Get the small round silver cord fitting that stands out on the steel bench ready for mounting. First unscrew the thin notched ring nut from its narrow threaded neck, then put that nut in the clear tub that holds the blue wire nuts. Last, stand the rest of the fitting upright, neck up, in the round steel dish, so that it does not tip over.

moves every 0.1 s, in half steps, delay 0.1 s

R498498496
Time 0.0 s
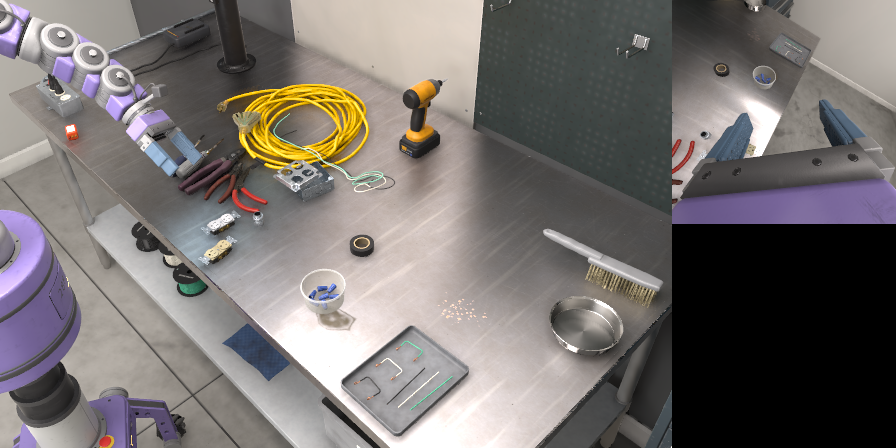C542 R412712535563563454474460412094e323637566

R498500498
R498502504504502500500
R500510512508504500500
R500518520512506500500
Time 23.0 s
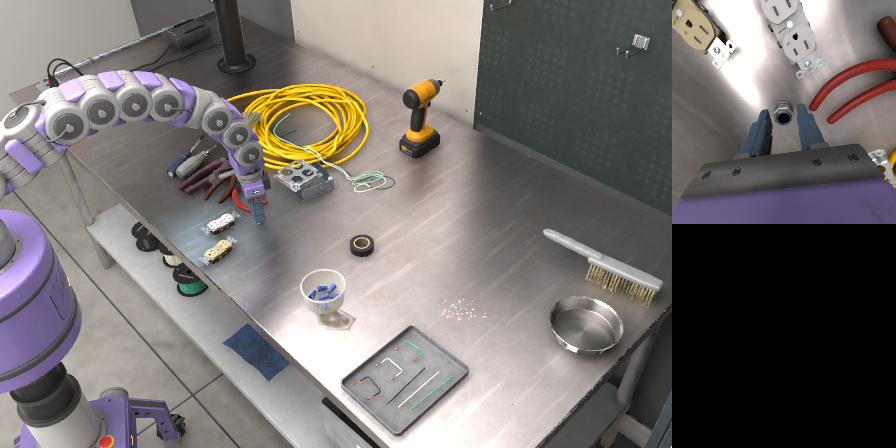C542 R435789581500600500478500598037e398682560

R498498498502612500500
R498498498502612500500
R500496498500612500500
R498496498500612500500
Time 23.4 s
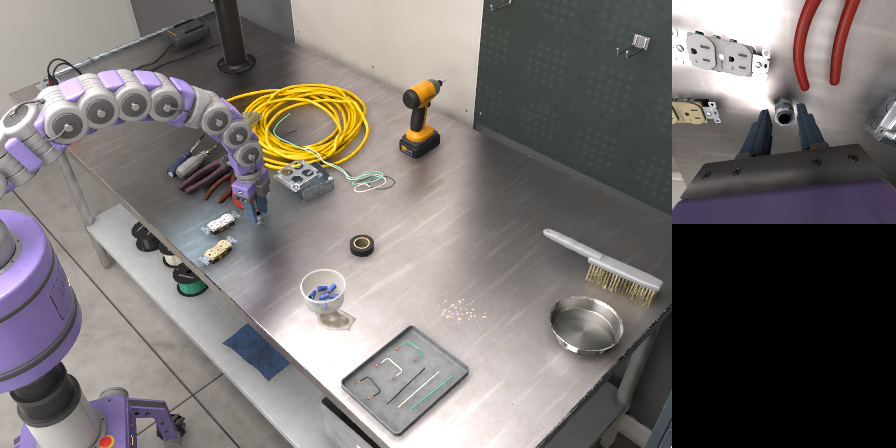C542 R435789581500600500557500582037e398682560

R498496498502612500500
R500496496502610500500
R500496498502610500500
R498498498500612500500
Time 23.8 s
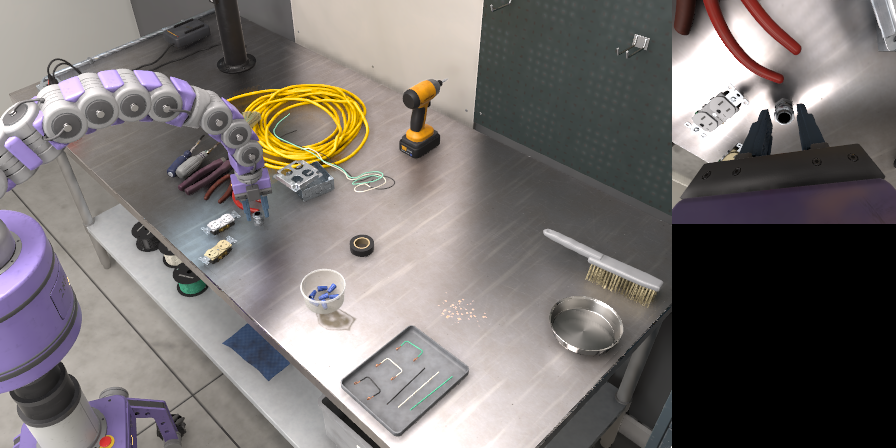C542 R435789581500600500599500513037e398682561

R498496498500602500500
R498496498502584500500
R500496498502556500500
R498498498500526500500
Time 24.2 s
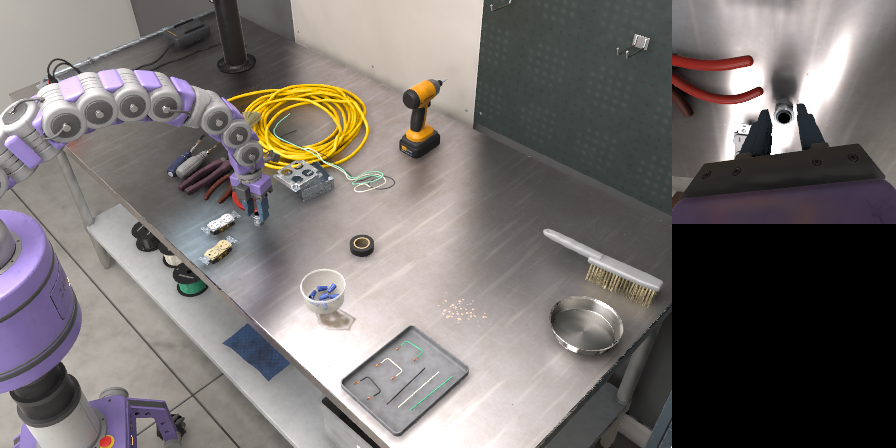C542 R435789581500600500586500448037e398682561

R498498498
hold
R500496498500500500464
hold
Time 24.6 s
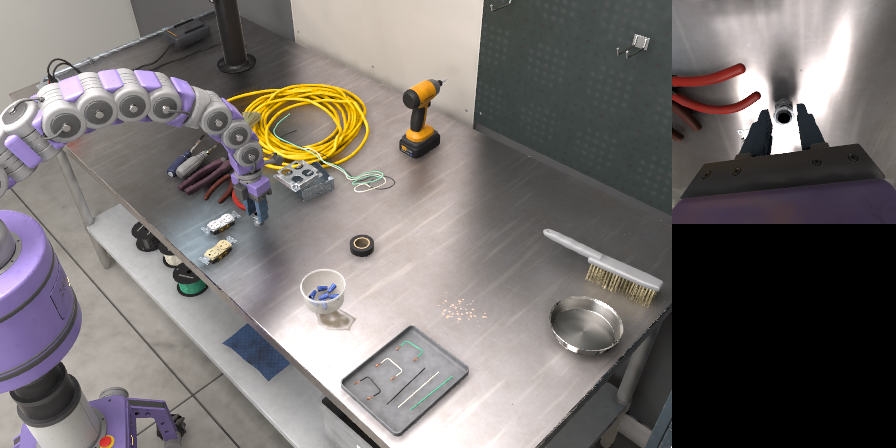C542 R435789581500600500575500433037e398682561

hold
hold
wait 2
R498498496
R498504496
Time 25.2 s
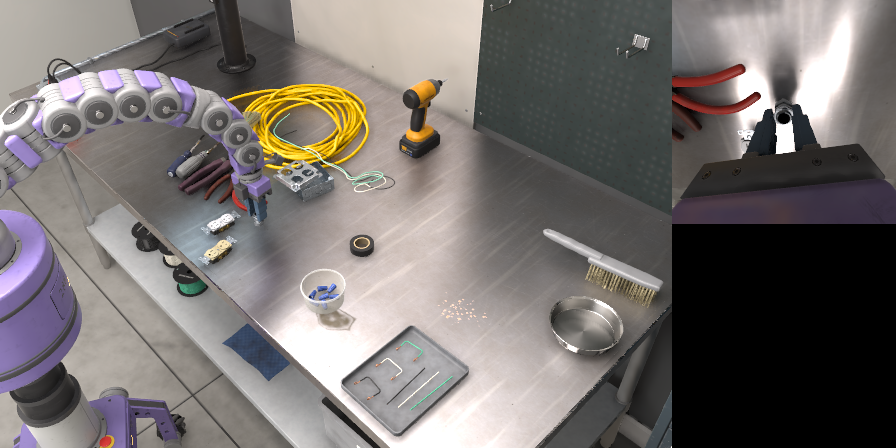C542 R435789581499600500575500433026e398682561

R498506498
hold
hold
R498506498500478500500
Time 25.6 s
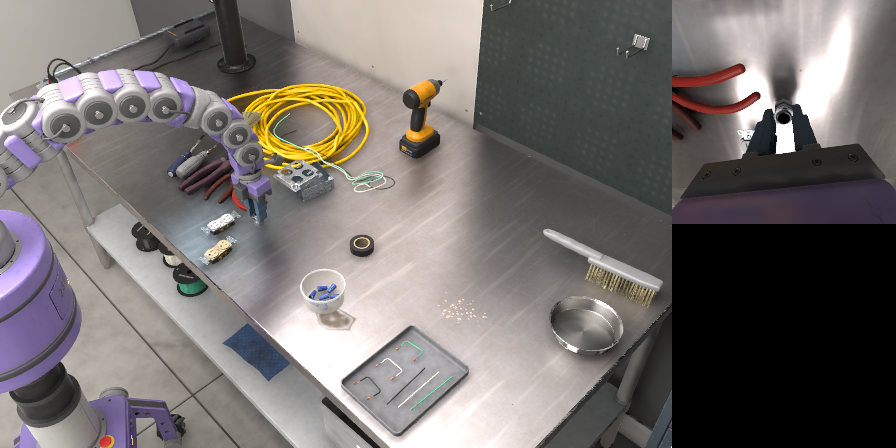C542 R435789581500600500575500433026e398682561

R498506498500452500500
R498506498500424500500
R498506498500404500500
R498506498500394500500
